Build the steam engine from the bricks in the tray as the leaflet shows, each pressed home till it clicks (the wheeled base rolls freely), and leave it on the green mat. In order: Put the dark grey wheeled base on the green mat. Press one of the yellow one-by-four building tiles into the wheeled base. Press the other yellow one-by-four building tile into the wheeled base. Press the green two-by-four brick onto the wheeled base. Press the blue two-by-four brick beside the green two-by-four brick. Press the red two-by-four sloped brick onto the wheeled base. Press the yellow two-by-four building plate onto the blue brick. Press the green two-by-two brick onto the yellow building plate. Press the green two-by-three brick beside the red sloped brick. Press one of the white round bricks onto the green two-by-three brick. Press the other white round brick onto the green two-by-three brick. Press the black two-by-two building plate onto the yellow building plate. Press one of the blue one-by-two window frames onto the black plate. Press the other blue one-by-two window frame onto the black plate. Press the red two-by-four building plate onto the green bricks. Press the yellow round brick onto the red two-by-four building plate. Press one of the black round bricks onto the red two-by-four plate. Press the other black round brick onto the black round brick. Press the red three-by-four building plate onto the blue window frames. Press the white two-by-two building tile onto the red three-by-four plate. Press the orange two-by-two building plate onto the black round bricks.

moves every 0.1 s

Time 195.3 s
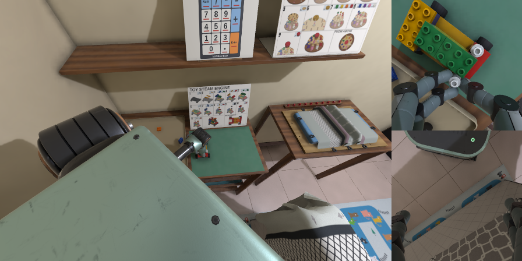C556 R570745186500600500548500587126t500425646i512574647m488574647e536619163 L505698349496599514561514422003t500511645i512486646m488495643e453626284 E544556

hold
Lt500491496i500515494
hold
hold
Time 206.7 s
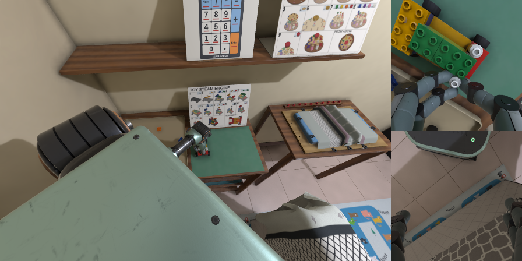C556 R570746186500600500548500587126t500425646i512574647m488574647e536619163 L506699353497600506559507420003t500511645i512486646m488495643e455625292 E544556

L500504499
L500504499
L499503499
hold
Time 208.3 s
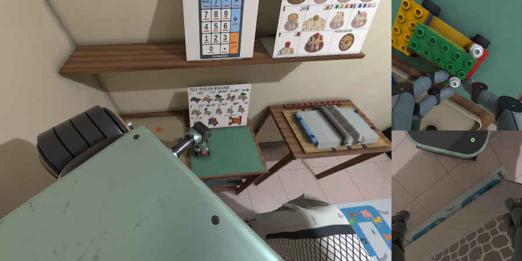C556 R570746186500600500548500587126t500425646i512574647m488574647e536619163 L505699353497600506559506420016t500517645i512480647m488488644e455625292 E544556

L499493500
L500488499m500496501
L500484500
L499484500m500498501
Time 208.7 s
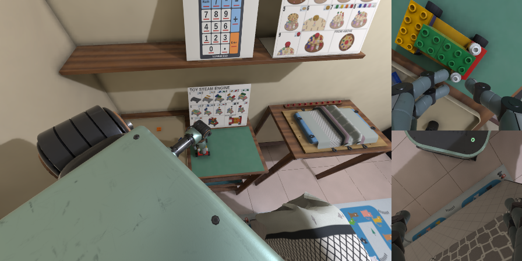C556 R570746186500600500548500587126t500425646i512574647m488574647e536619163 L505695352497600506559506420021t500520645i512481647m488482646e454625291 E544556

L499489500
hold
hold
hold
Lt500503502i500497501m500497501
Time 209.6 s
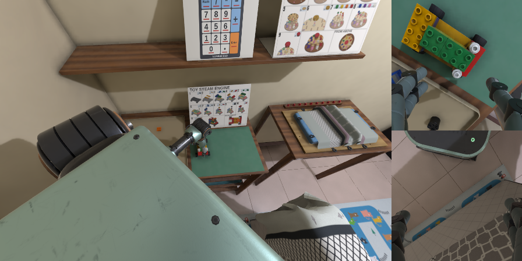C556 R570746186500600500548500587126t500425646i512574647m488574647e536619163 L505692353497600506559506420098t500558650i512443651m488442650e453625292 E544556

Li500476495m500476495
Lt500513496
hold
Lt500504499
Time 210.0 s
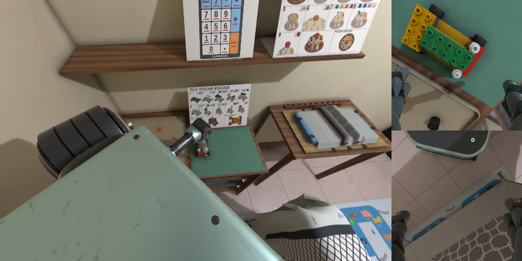C556 R570746186500600500548500587126t500425646i512574647m488574647e536619163 L505692353497600506559506420126t500575646i512426647m488427647e453625292 E544556

Lt500501500m500499500
L494499500t500490500i500508500m500509500
L483499502500501500500t500487500i500512500m500513500
L468499504500503500500t500489500i500511500m500511500
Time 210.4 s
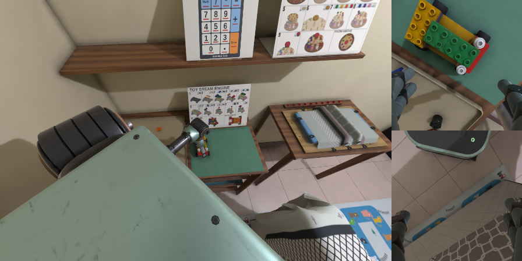C556 R569746186500600500548500587126t500425646i512574647m488574647e536619163 L501692353497600506558507419112t500565646i512436647m488437647e450625292 E544556

L452499506500505500500t500492500i500510500m500511500
L441500507499507500500t500493500i500511500m500511500
L438500508499509500500t500494500i500511500m500511500
L437499509499510500500t500494500i500511500m500511500
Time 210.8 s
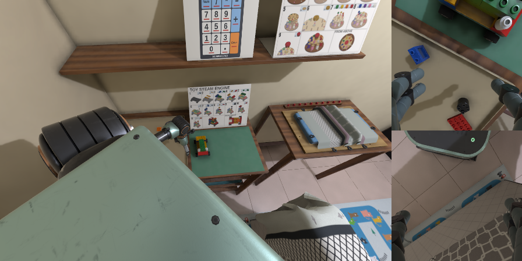C556 R570745186500600500548500587126t500425646i512574647m488574647e537619163 L478692356497600505549506413091t500557646i512449647m488450647e429617297 E544556

L439499508499510500500t500493500i500511497m500511495
L438499508498510500500t500492500i500511493m500512491
L440499508498511499500t500492499i500512486m500513485
L438499509498511499500t500491496i500511486m500511488
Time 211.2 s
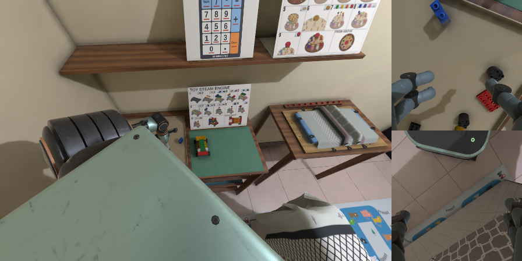C556 R570746186500600500548500587126t500425646i512574647m488574647e537619163 L453692360498600503536503407064t500547645i512465637m488467635e408599306 E544556

L439500508499511500500t500491492i500504493m500503493
L438500508499511500500t500491490i500504497m500503498
L439500508499511500500t500488488i500503499
L440501508499510500500t500492497i500501499
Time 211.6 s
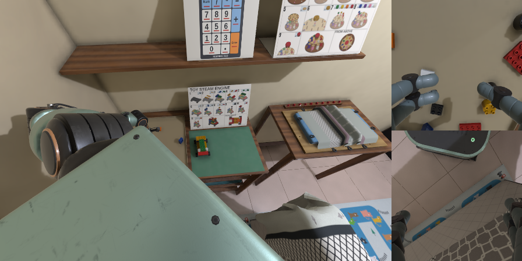C556 R570745186500600500548500587126t500425646i512574647m488574647e537619163 L428693363499600502521502402046t500533633i512470631m488471631e398580314 E544556

L440502508499509500500t500502501i500501499
L440503508499509499500t500502498
L444503507499508499500t500499495i500501500
L453505506499506500500t500496495
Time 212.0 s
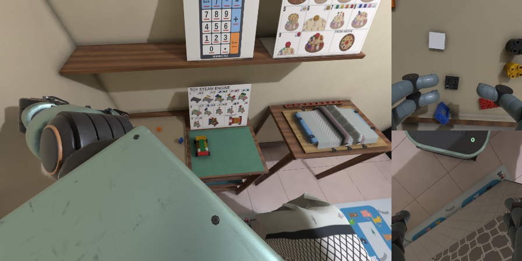C556 R570745186500600500548500587126t500425646i512574647m488574647e537619163 L404694366500600500509500400045t500533631i512471631m488471631e397574316 E544556

L466507504t500499500i500502500m500501500
L480507501500502500500t500497500i500504499m500504499
L492503500i500501500m500501500
Lt500494498i500502499m500502499
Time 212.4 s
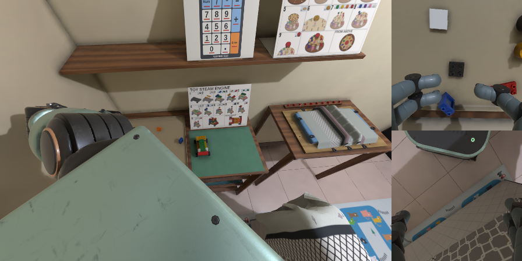C556 R570745186501600500548500587126t500425646i512574647m488574647e537619163 L397697368501600500507500400040t500530630i512473630m488473630e398579314 E544556

Lt500500499i500498500m500498500
hold
L500499499
L500501499
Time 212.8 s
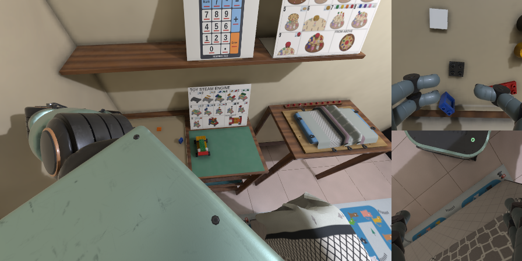C556 R570745186500600500548500587126t500425646i512574647m488574647e537619163 L396697368500600500507500400041t500530629i512472630m488472630e398579314 E544556

L500510500
L500522500
L501534500
L501538499500501501500
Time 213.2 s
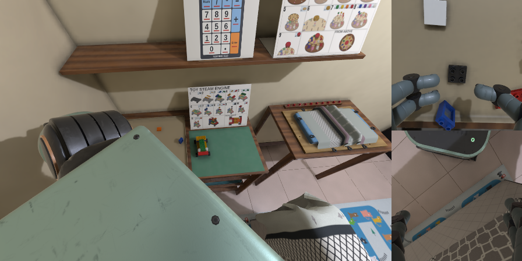C556 R570745186501600500548500587126t500425646i512574647m488574647e537619163 L396707368501600500507500400042t500530629i512472630m488472630e404590312 E544556

L502535499
L502525499
L501512500
hold
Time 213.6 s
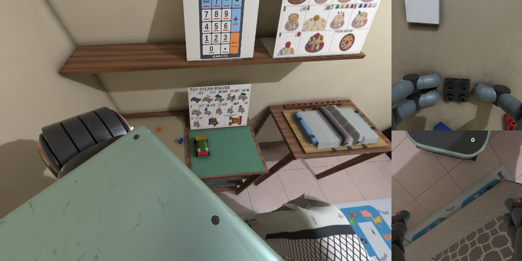C556 R570745186500600500548500587126t500425646i512574647m488574647e536619163 L397716367500600500506500400042t500530629i512472630m488472630e416602314 E544556

L499499499
hold
hold
hold
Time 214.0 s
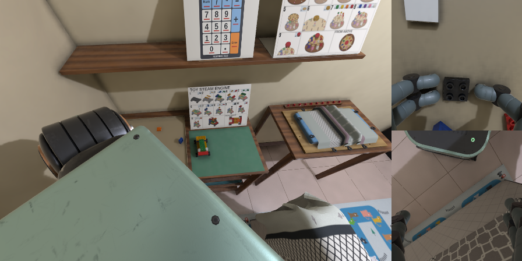C556 R570745186501600500548500587126t500425646i512574647m488574647e537619163 L396716368500600500506500400042t500530629i512472630m488472630e416602315 E544556

L501500500
hold
L501500499
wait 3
L500500499
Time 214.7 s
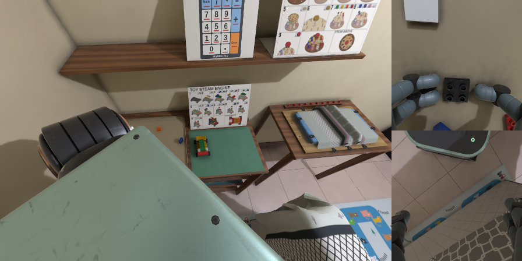C556 R570745186500600500548500587126t500425646i512574647m488574647e537619163 L396717368500600500506500400042t500530629i512471630m488472630e416602315 E544556

hold
hold
Lt500495501i500503501m500504501
Lt500494501i500504501
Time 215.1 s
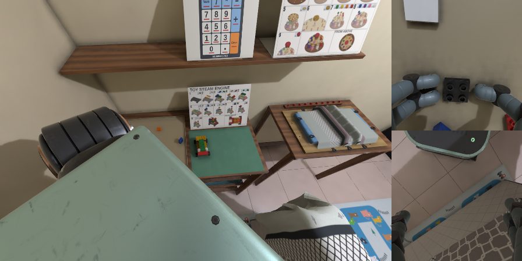C556 R570746186500600500548500587126t500425646i512574647m488574647e537619163 L396717368500600500506500400041t500530629i512472630m488472630e416602315 E544556

Lt500495500m500505500
Lt500497500i500505500m500505500
Li500505500m500505500
Lt500498500i500505500m500505500
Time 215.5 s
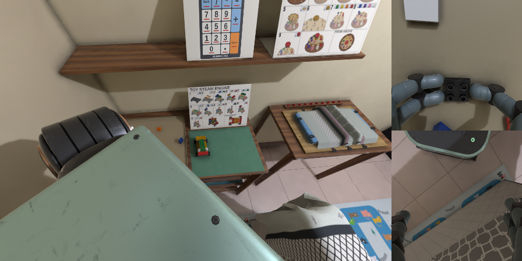C556 R570746186500600500548500587126t500425646i512574647m488574647e537619163 L396717368500600500506500400030t500524630i512477630m488478631e417602315 E544556

Lt500502500i500505500m500499500
Lt500500499i500501499m500501499
Lt500497498i500502499m500503499
Lt500493497i500504498m500506498
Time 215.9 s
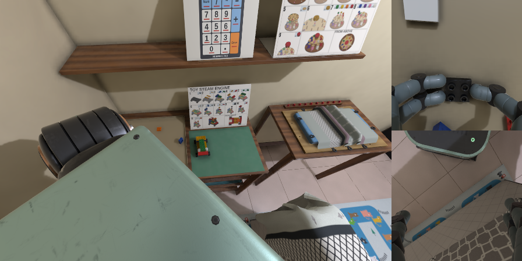C556 R570745186500600500548500587126t500425646i512574647m488574647e537619163 L396717368500600500506500400028t500524629i512479630m488479630e417602315 E544556

hold
L501497500t500493498i500506498m500507498
L500492500t500493498
L500482500
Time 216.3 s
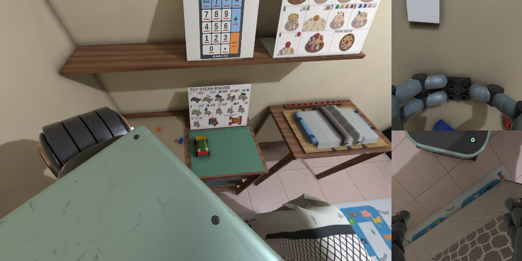C556 R570745186500600500548500587126t500425646i512574647m488574647e537619163 L396715368499600500506500400026t500523629i512481630m488481630e415601314 E544556

L502473500500499500500t500492497i500506499m500507498
L513466501500495500500
L526463502500491499500
L542468502500486499500
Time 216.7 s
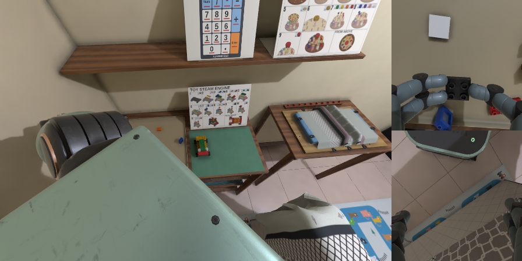C556 R570745186501600500548500587126t500425646i512574647m488574647e537619163 L403701369499600500514500401025t500523630i512481631m488481631e402589312 E544556

L555476503500481499500
L562485504500476499500
L562489505500474500500
L561492504500472500500
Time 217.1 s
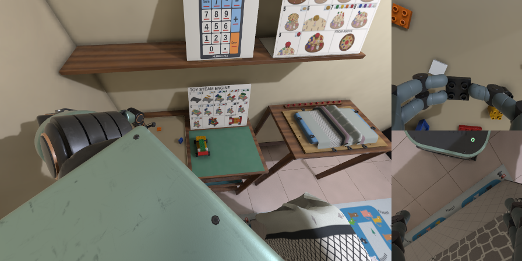C556 R570745186500600500548500587126t500425646i512574647m488574647e537619163 L424696370500600500541500409025t500523630i512481631m488481631e401586314 E544556

L562493505500471499500
L561495505500470499500
L561496505500470500500
L561497504500470500500
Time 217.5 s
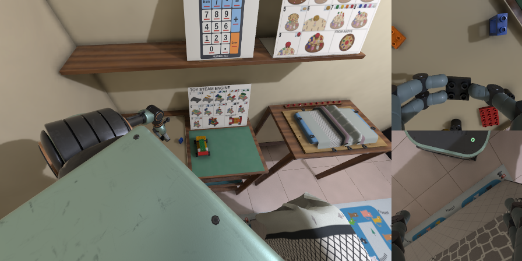C556 R570745186501600500548500587126t500425646i512574647m488574647e537619163 L449694372500600500575500434025t500523630i512481631m488481631e411599313 E544556

L560498504500470500500
L561498504500470500500
L560498504500471500500
L562499504501473500500
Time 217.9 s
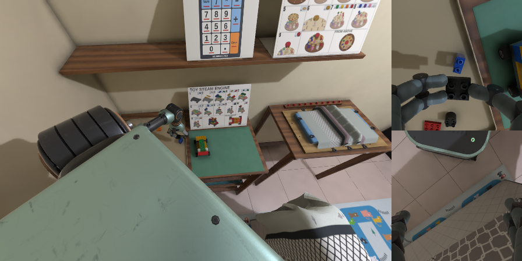C556 R570745186500600500548500587126t500425646i512574647m488574647e536619163 L477693374500600500597500475025t500523630i512481631m488481631e430612312 E544556

L562499505501474500500
L560499504500477500500
L556499504500481500500
L548499503500486500500
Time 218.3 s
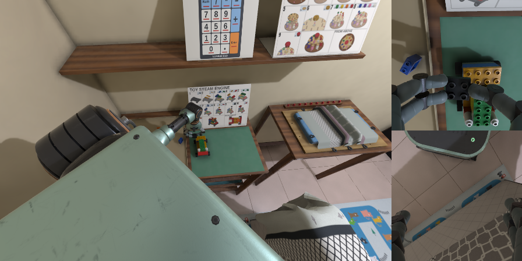C556 R570746186500600500548500587126t500425646i512574647m488574647e536619163 L501694376500600500600500506025t500523630i512481631m488481631e453619313 E544556

L536499502501490500500
L521499501
L508499499500498500500
hold
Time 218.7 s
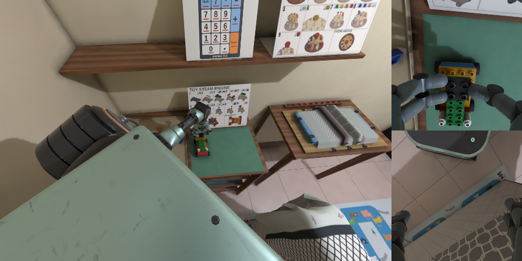C556 R569746186500600500548500587126t500425646i512574647m488574647e536619163 L509693377500600500599500513025t500523630i512481631m488481631e463619314 E544556

L499499499
hold
L499504500
L499510501501501501500
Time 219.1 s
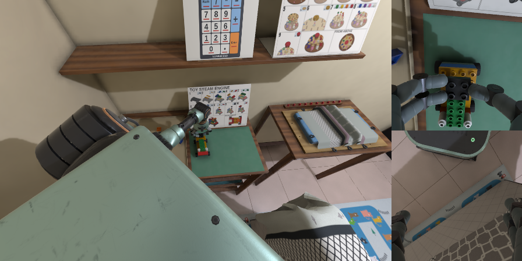C556 R570746186500600500548500587126t500425646i512574647m488574647e536619163 L509695377500600500599500512025t500523630i512481631m488481631e463618314 E544556

L499513501
L500512500
L499507500
hold
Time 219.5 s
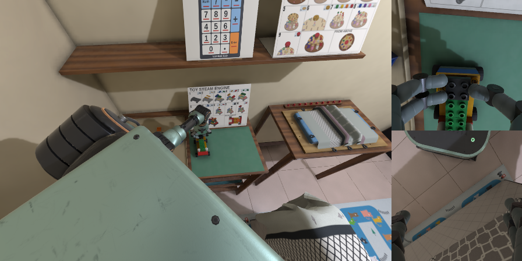C556 R570746186500600500548500587126t500425646i512574647m488574647e536619163 L509699378499600501599501512025t500523630i512481631m488481631e466618314 E544556

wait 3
L500499499
L500500499
L500501498
L500502497499499500500i500506497m500508496
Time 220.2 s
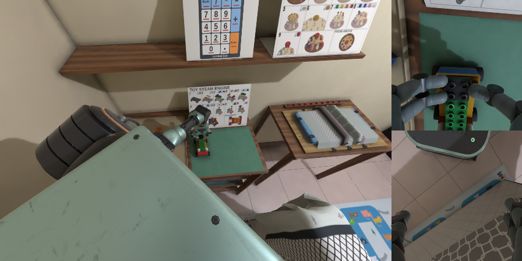C556 R570746186500600500548500587126t500425646i512574647m488574647e536619163 L509699378499600501599501512025t500523630i512481631m488481631e466618314 E544556

L500503498
L500503499
L499503499
L499503499
